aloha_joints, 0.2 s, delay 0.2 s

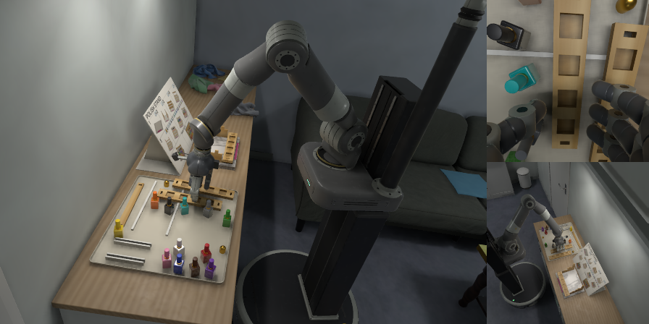R joints -21 41 -33 121 36 32 49, 517 -71 854, 4 -4 -100, -20 -98 3, 51, tips 0 -39 176, 30 36 178, 0 36 178, -30 36 178. Torso joints 797. Base. Camera 558 920 1687, -16 -81 -57, -99 10 13
[-0.361, 0.712, -0.569, 2.110, 0.620, 0.555, 0.853, 0.34, 0.000, -0.039, 0.176, 0.030, 0.036, 0.178, 0.000, 0.036, 0.178, -0.030, 0.036, 0.178, 0.797, 0.000, 0.000, 0.000]

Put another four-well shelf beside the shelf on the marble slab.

[-0.339, 0.732, -0.543, 2.105, 0.646, 0.533, 0.838, 0.34, 0.000, -0.039, 0.176, 0.030, 0.037, 0.178, 0.000, 0.036, 0.178, -0.030, 0.036, 0.178, 0.797, 0.000, 0.000, 0.000]
